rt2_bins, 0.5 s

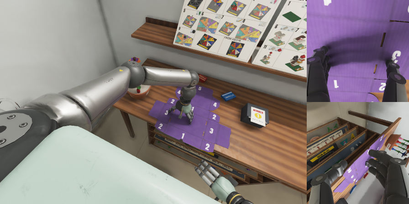R 304 -148 822, 50 62 -61, -1 71 71, 50, tips 0 -34 145, 23 33 146, 0 33 146, -23 33 146. L 567 54 777, 0 0 -100, -1 100 0, 126, tips 0 76 145, 23 -74 146, 0 -74 146, -23 -74 146. Base. Camera 117 31 1501, 53 26 -81, 44 -90 0

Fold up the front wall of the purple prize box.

0 129 128 128 128 128 128 154 128 128 128 128 128 128 128 128 128 128 128 128 100 108 127 128 128 128 0 128 128 128 128 128 128 128 128 128 128 128 128 128 128 128
